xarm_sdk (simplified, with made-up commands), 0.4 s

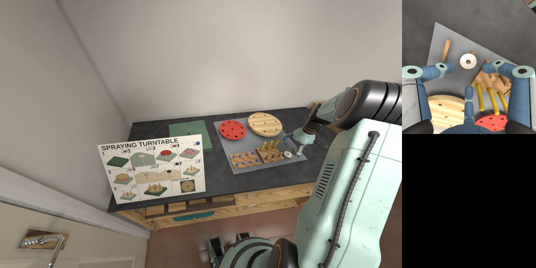R 413 -372 78, 0 0 -100, 0 100 0, 54, tips 0 -36 137, 30 17 136, -30 17 136. Base. Camera 51 198 692, 66 -10 -74, -14 -99 0
arm.set_servo_cartesian([412.6, -372.4, 77.6, -179.8, 0.2, -179.9])
arm.set_gripper_position(321)
arm.move_thumb(0.0, -35.5, 137.5)
arm.move_index(29.9, 17.0, 135.7)
arm.move_middle(-29.9, 17.3, 135.7)
base.move(0.0, 0.0, 0.0)

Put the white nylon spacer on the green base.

arm.set_servo_cartesian([412.5, -372.4, 72.2, -179.7, 0.3, -180.0])
arm.set_gripper_position(204)
arm.move_thumb(0.0, -24.6, 131.5)
arm.move_index(17.4, 10.3, 129.8)
arm.move_middle(-17.5, 10.1, 129.8)
base.move(-0.1, 0.0, 0.0)
